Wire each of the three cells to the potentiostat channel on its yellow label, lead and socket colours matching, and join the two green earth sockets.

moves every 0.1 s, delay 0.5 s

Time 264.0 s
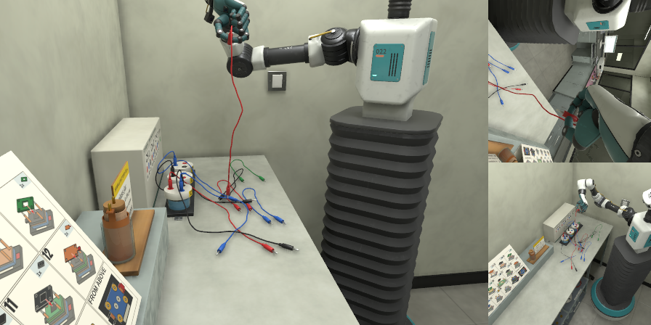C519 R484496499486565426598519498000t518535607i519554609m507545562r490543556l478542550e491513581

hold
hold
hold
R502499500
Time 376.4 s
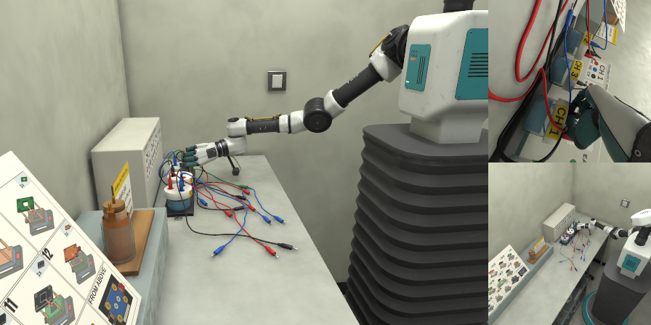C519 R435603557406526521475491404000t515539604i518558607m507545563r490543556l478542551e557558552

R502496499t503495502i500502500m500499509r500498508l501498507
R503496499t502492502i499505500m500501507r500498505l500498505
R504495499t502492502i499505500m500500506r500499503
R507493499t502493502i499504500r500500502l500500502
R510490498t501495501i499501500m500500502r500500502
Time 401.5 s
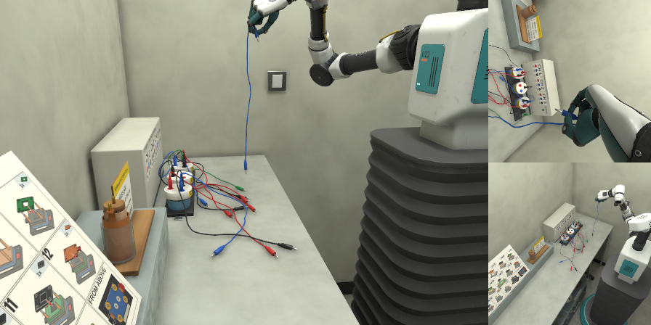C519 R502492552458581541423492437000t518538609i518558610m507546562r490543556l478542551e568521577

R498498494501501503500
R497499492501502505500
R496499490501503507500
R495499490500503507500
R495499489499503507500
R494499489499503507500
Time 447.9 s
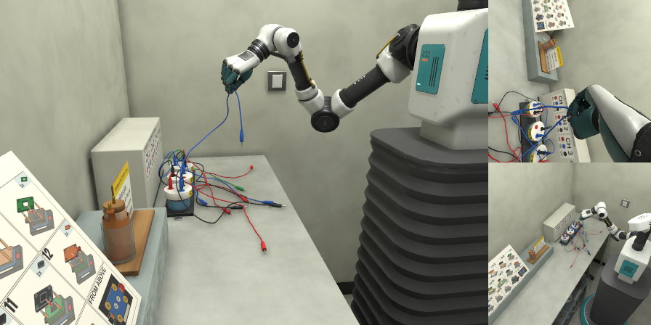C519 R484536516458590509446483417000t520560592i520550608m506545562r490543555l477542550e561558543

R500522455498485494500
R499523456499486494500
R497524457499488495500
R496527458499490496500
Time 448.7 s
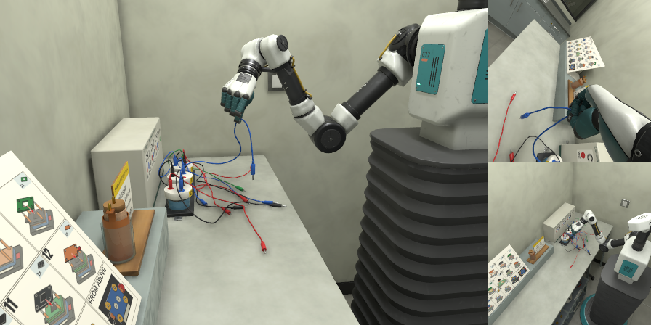C519 R488551480476597490482486403000t519559593i519550608m506545563r490543556l478541551e556563507

R490534482t501500507i503486489
R490531489t501502506i504485487
R491528494t501501506i503485488
R491526498t501499507i503487490m500500499
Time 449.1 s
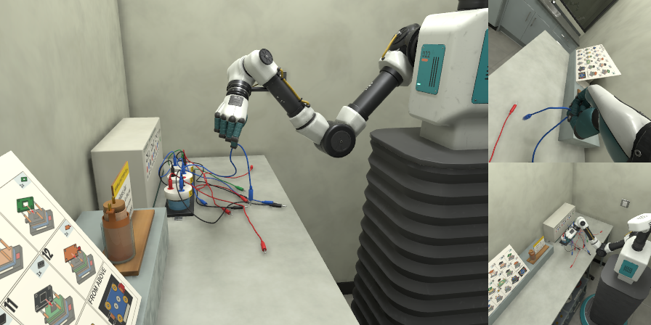C519 R485566462484598486494485401000t519559593i519550608m506545563r490543556l478541551e558563490

R492524501t500497509i502490493r500500499
R493523504
R493521507
R494520509m500500501
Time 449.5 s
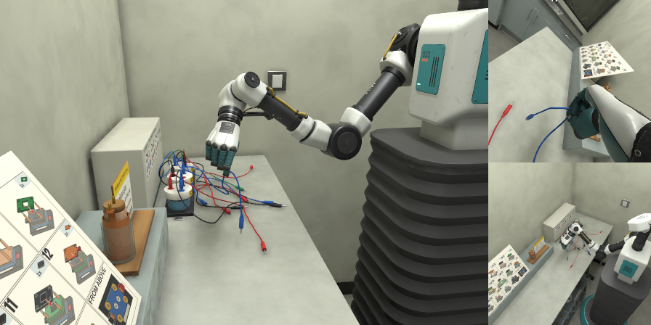C519 R480581455484598486494485401000t519559593i520550608m506545563r490543556l478541551e560563488

R494518511
R494518511
R494516511
R494516512
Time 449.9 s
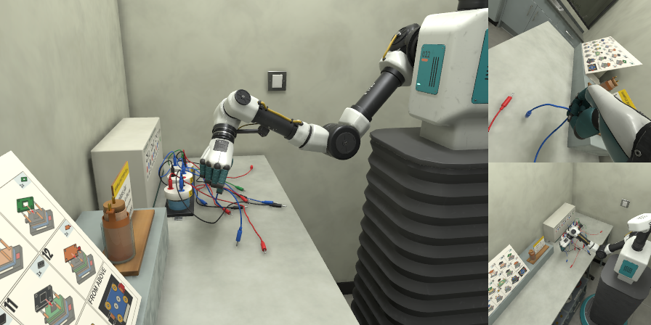C519 R477590456484598486494485401000t519559593i520550608m506545562r490543555l478541551e559563490

R494515513
R494514513
R494512512
R493512513
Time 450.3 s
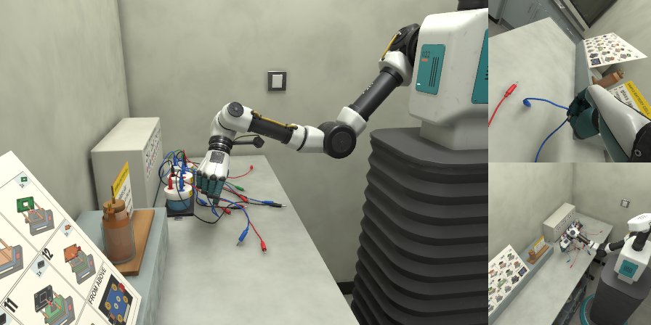C519 R474599461484598486494485401000t519559593i520550608m506545563r490543555l478541551e558563494

R493512513
R493511513
R494511512
R493510511
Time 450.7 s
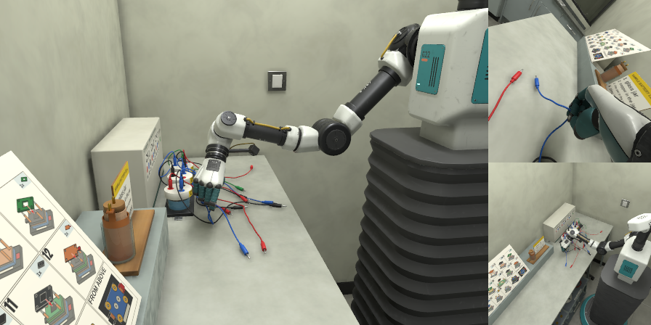C519 R470607467484598486494485401000t519559593i520550608m506545563r490543555l478541551e555562499

R494509511
R496505507
hold
hold
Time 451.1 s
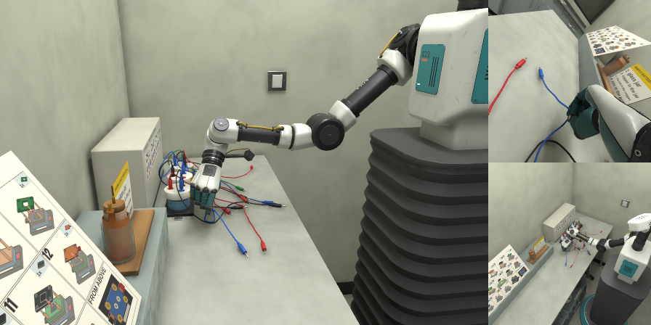C519 R467612472484598486494485401000t519559593i520550608m506545563r490543555l478541551e552559502

hold
hold
hold
hold
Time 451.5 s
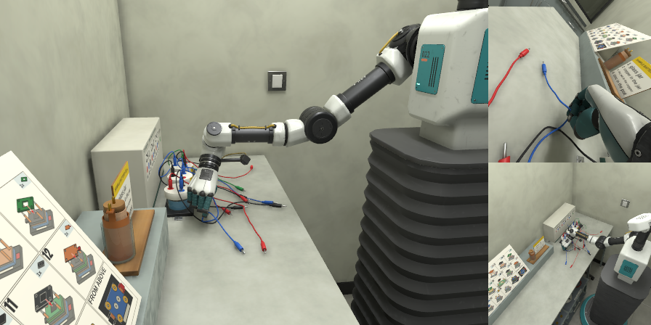C519 R464617476484598486494485401000t519559593i520550608m506545563r490543555l478541551e547555505

Rt499495509i501493494m500500501r500500501l500500501
Rt497482514i499506498m500498503r500499502l501499503
Rt496467515i498521500m500499509r500498506l501498507
Rt497462513i497525500m500501508r500498509l501499504
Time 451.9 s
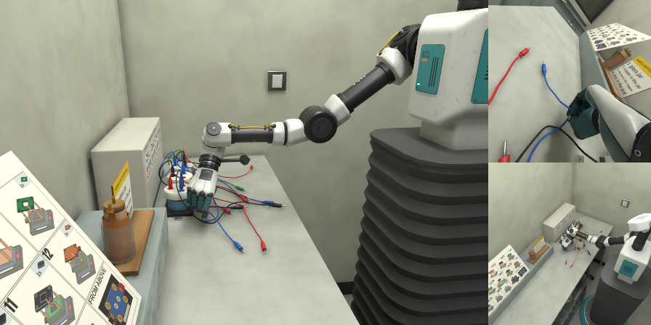C519 R464616476484598486494485401000t519559593i520550608m506545563r490543555l478541551e547555505

Rt496457511i496528500m500500506
Rt496455511i495533501m500499503r500499505l500500502
Rt497452511i494537500m500500503r500500502
Rt498446509i494541499m500500502r500500501
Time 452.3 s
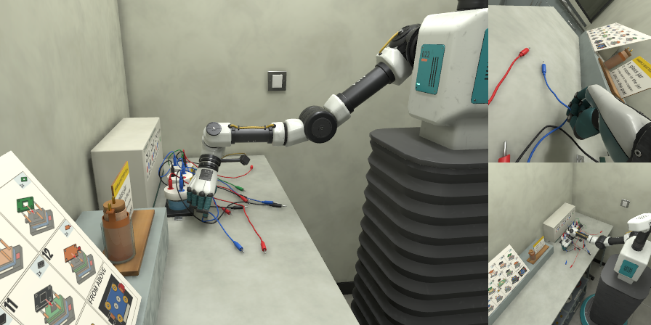C519 R464616476484598486494485401000t520558594i520551608m506544564r490543556l478541552e547555505

Rt497447508i494540498l501500502
Rt501454506i495534498
Rt502502497i500496501
Rt502512498i501488503
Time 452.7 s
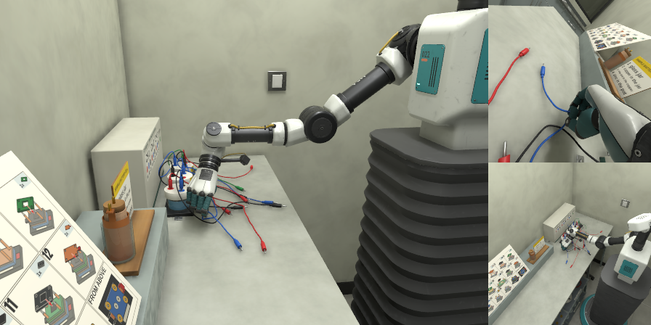C519 R464616476484598486494485401000t518551594i520551605m506543572r490540566l478540557e547555505

Rt500512498i501489503
hold
Rt500503499i500498500
Ri500499500
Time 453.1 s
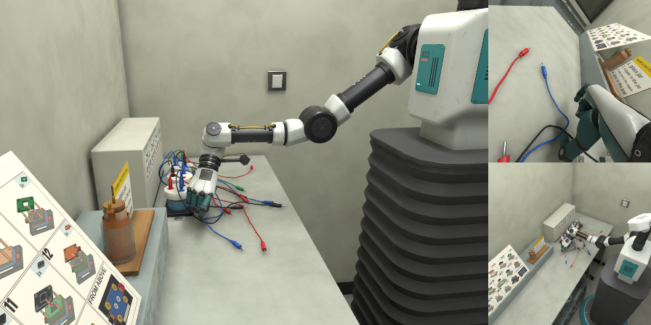C519 R464616476484598486494485401048t515503609i515590604m506543574r490540566l479540559e547555505

R502495499
R502491499
R501485499
R501477499
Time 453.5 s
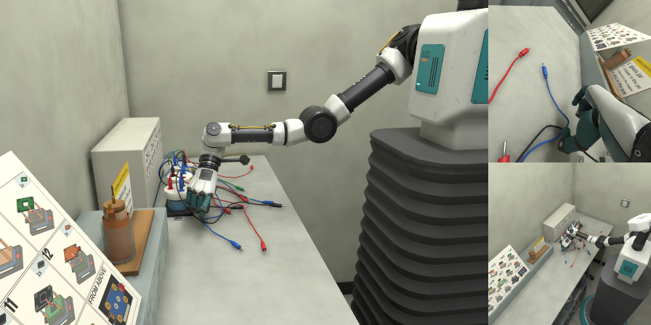C519 R464616476484598486494485401028t516517607i516577608m506543574r490540566l479540559e547555505

R501473499
R502471500
R501477500
R501487499
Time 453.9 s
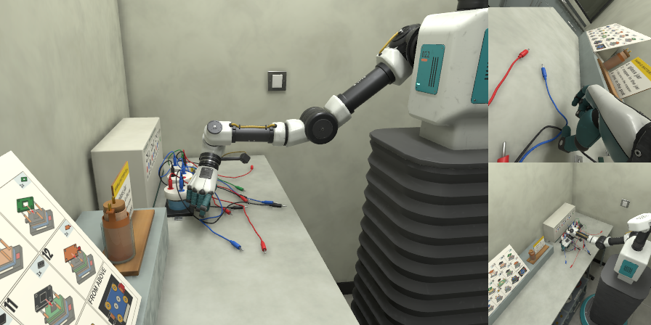C519 R464614476484598486494485401027t516517606i516577608m506543574r490540566l479540559e548556505

hold
hold
hold
R501492499
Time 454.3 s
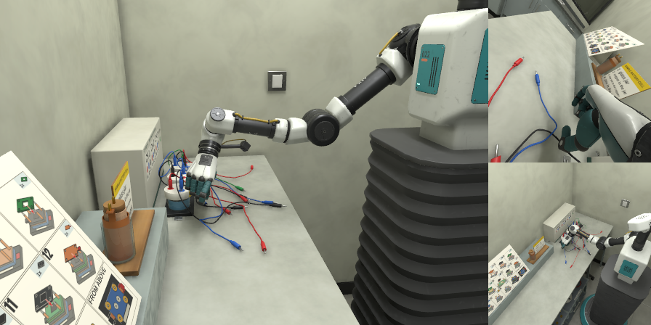C519 R464604476484598486494485401027t516517606i516577608m506543574r490540566l479540559e549557505

R501485500500499501500
R501478502500499506500
R500474505501498513500t501505500i501494500
R499474510502499520500t501508500i501495500
R498475515504500526500t500507499i501493498m500500499r500500499l500500499
